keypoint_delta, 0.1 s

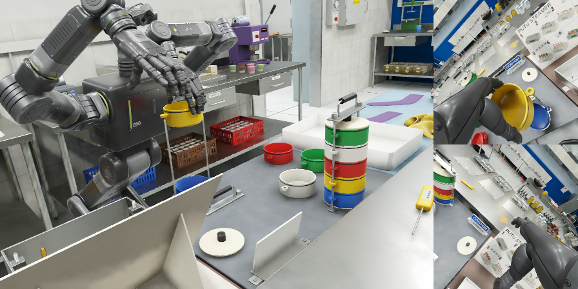R -140 145 733, 0 100 0, 79 0 -61, 96, tips 15 -36 106, 21 130 107, 4 130 108, -13 130 105, -31 124 85. L -123 239 985, 0 100 2, -68 -2 74, 96, tips 15 15 122, 21 -108 123, 4 -107 125, -13 -103 122, -28 -101 104. Base. Camera 542, -3 34 94, 100 9 0

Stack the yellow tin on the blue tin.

R500500500i500500500m500500501r500500500l500502499 L500512501503499496497499502t498484503i498514504m500509501r501505501l499500500 B500500500
